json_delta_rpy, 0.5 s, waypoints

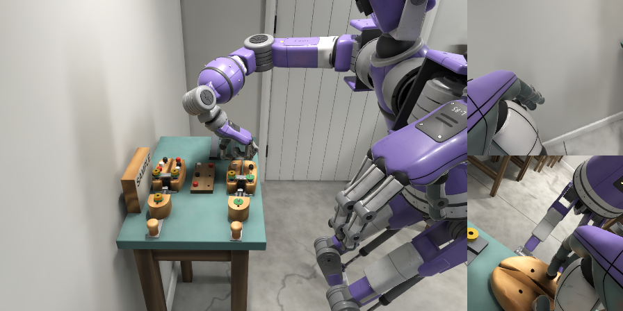R 432 -101 60, 0 1 -100, -100 -2 0, 17, tips 17 25 106, 17 70 108, 7 44 74, -10 40 66. L 269 441 332, 0 0 -100, -98 -18 0, 96, tips 15 12 123, 21 -106 124, 4 -106 125, -13 -107 122. Base. Camera 438 709 573, 1 -85 -52, -100 -1 0

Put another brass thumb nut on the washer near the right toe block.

{"right": {"position": {"x": -12.1, "y": -44.3, "z": -4.9}, "rotation": {"roll": -0.4, "pitch": -0.2, "yaw": 39.3}, "thumb": {"thumb_x": 0.0, "thumb_y": -0.1, "thumb_z": 0.0}, "index": {"index_x": 0.0, "index_y": -0.1, "index_z": -0.1}, "middle": {"middle_x": 0.0, "middle_y": 0.0, "middle_z": -0.7}, "ring": {"ring_x": 0.0, "ring_y": -0.1, "ring_z": 0.0}}, "left": {"position": {"x": 0.1, "y": -0.1, "z": 0.0}}, "base": {"forward": 0.0, "left": 0.1, "turn_left": 0.0}}
